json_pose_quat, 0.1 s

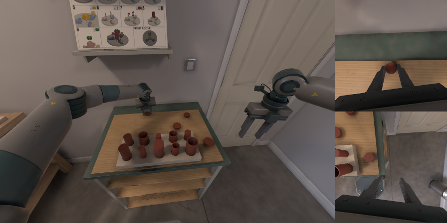R 428 -421 183, 0 0 -100, -21 -98 0, 62. L 812 78 35, 34 5 -94, 13 -99 0, 42. Base. Camera 141 -11 595, 77 -8 -64, -10 -99 0
{"right": {"position": [0.428, -0.421, 0.183], "rotation": [0.001, 0.995, -0.104, -0.001], "gripper": 0.062}, "left": {"position": [0.812, 0.078, 0.035], "rotation": [0.013, -0.983, -0.063, -0.173], "gripper": 0.042}, "base": [0.000, 0.000, 0.000]}

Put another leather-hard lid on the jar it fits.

{"left": {"gripper": 0.037}}
